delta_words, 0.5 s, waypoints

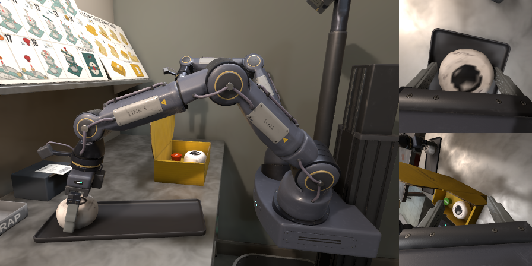R -110 125 1061, -22 74 -64, -36 55 75, 80. L -292 336 521, -25 97 -5, -22 0 98, 106. Base. Camera 365, 1 24 97, 100 -3 0

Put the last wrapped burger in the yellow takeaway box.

R right 0 L left 1 down 1 close 6 B500500500
